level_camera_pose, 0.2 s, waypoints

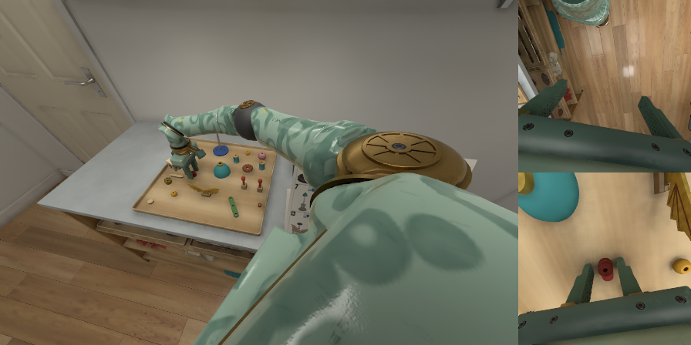R -272 528 475, 1 100 0, -22 0 -98, 36. L -383 224 -133, 0 100 0, -57 0 -82, 110. Base. Head -55 48. Camera 550, 0 74 67, 100 0 0
R432632369501600500478500402036 L404556217500600500443500418110 B500500500 E500500

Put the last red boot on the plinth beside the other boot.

R432632369501600500478500402015
